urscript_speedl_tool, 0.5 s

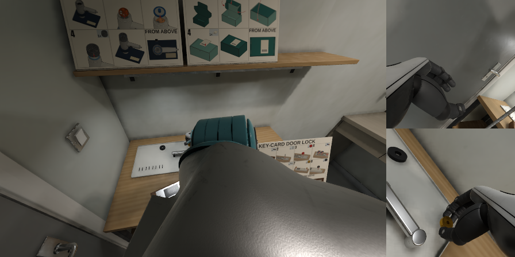R -23 697 637, 0 100 1, -41 0 91, 17, tips 15 31 123, 24 64 125, 6 62 125. L -158 606 -320, -10 18 98, 99 1 10, 38, tips 15 -20 124, 21 -74 125, 4 -74 125. Base. Head -76 40. Camera 1556, 0 65 76, 100 0 0

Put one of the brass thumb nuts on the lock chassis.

speedl(in_tool([0.104, -0.100, -0.139, 0.00, 0.00, -0.97]), a=5) # right
rq_move(248) # right
set_thumb([0.000, 0.000, 0.000]) # right
set_index([0.000, 0.000, 0.000]) # right
set_middle([0.000, 0.000, 0.000]) # right
speedl(in_tool([0.000, 0.000, 0.000, 0.00, 0.00, 0.00]), a=5) # left
rq_move(152) # left
set_thumb([0.000, 0.000, 0.000]) # left
set_index([0.000, 0.000, 0.000]) # left
set_middle([0.000, 0.000, 0.000]) # left
set_base([0.000, 0.000, 0.000])
set_head([0.00, 0.00])
